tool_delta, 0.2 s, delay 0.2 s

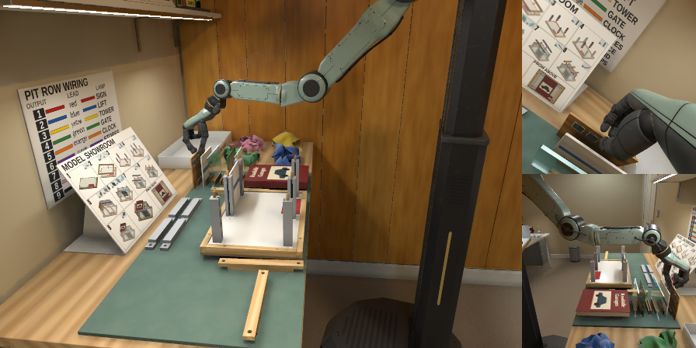R -267 434 1438, 0 100 0, -99 0 14, 8, tips 19 42 148, 31 69 150, 8 70 150, -13 48 80. Base. Camera 581, -1 36 93, 100 3 0

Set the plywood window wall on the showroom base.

R500500516500500500500t500500500i500500500m500500500r500500500 B500500500
